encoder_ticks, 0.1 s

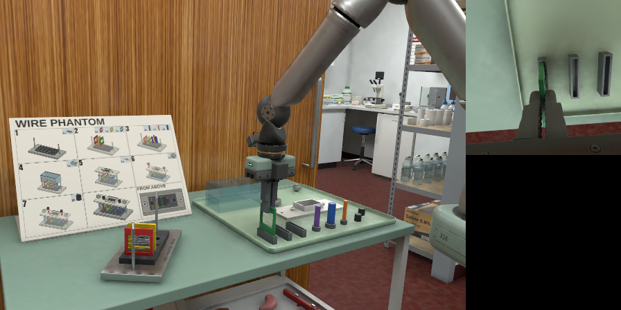R joints 17 33 -12 113 12 36 33, 459 -216 946, 0 0 -100, -94 -34 0, 4. Torso joints 589. Base. Camera 739 643 1242, -21 -96 -19, -98 21 4
2243,2419,1906,3331,2179,2456,2423,4,589,0,0,2048

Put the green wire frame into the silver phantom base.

2227,2366,1891,3317,2159,2522,2432,0,589,0,0,2048
